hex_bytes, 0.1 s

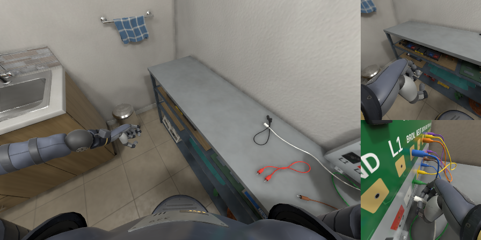R 770 529 79, 48 84 26, 46 1 -89, 2, tips 18 34 107, 18 56 109, 6 45 62, -10 44 55, -22 42 50. L -194 506 280, 57 82 -8, -14 0 -99, 13, tips 17 -27 107, 17 -67 107, 7 -44 74, -10 -40 66, -22 -39 60. Base. Head -2 52. Camera 596, 0 79 62, 100 0 0

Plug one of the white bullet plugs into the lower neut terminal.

80E809809800800800FFF800800800800800800800800800800800800800800800800800800800800800DC3800800800800800800800800800800800800800800800800800800800800
